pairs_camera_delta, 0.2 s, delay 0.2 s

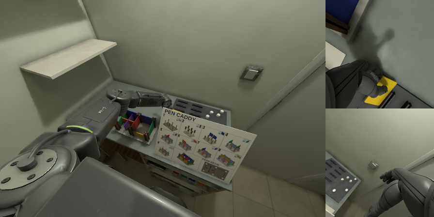R 428 -118 249, 0 66 75, 39 -69 61, 81, tips 13 -10 103, 18 89 104, 3 90 105, -11 90 102, -24 88 86. L 63 20 840, 52 -9 85, 30 -91 -28, 14, tips 13 -26 105, 20 -53 105, 5 -52 105, -8 -34 55, -18 -33 50. Base. Head 23 49. Camera 678, 0 -66 -75

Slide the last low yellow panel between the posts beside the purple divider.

R: position x=+0 y=+0 z=+1 | L: position x=+2 y=-4 z=+0 rotation rx=+0.1 ry=+0.0 rz=-0.1 grip=+1 thumb thumb_x=+0 thumb_y=+0 thumb_z=+0 middle middle_x=+0 middle_y=-1 middle_z=+0 ring ring_x=+0 ring_y=+0 ring_z=+0 little little_x=+0 little_y=+0 little_z=+0 | base forward=+0 left=+0 turn_left=+0.0
